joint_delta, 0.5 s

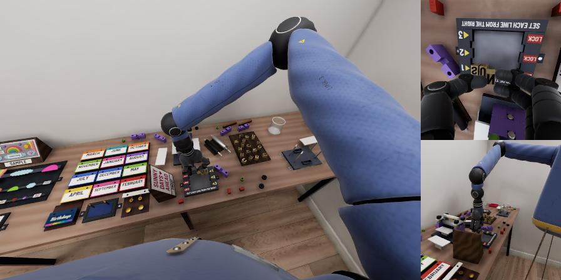R joints 102 -8 -119 112 -68 1 94, 515 154 68, 7 -17 -98, -38 91 -18, 11, tips 0 -18 159, 15 16 160, -15 16 160. Torso joints 815. Base. Camera 136 12 761, 66 12 -75, 18 -98 0

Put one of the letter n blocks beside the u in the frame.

R482499489486505492493489t500503498i500498499m500496498 B500500500
